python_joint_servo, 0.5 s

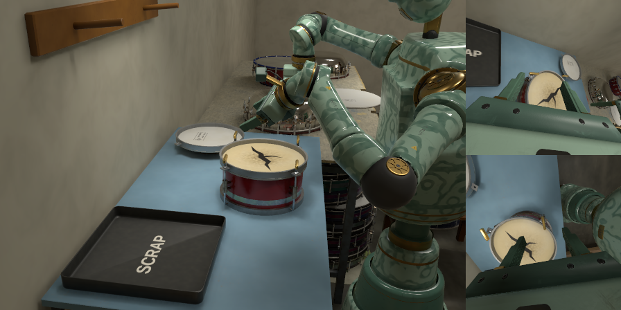R joints 110 33 -92 120 141 -110 32, 359 -102 258, -1 -2 -100, -100 -2 1, 73. L joints 60 59 -42 132 85 -77 -101, 480 167 303, 65 -50 -57, -31 -86 41, 72. Torso joints 387. Base. Camera 388 1234 649, 12 -91 -39, -99 -14 2
right.servo_j([1.928, 0.570, -1.597, 2.095, 2.463, -1.919, 0.550])
right.gripper.move(0.073)
left.servo_j([1.054, 1.025, -0.731, 2.305, 1.484, -1.337, -1.758])
left.gripper.move(0.072)
torso.move(0.387)
base.move(0.000, 0.000, 0.000)

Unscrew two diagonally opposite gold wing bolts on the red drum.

right.servo_j([1.853, 0.572, -1.620, 2.119, 2.360, -1.881, 0.550])
right.gripper.move(0.060)
left.servo_j([1.380, 0.739, -1.025, 1.963, 1.797, -1.772, -0.931])
left.gripper.move(0.062)
